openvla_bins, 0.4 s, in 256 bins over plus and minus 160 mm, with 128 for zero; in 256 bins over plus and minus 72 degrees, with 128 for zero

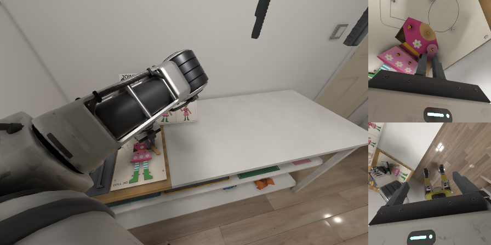R 174 -135 194, 0 76 65, 87 32 -37, 110. L -164 110 641, 0 76 65, 71 -46 53, 15. Base. Head 29 41. Camera 1310, 0 -76 -65

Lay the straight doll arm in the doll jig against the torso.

128 128 128 128 128 128 255 128 128 128 128 128 128 69 128 128 128 128 128
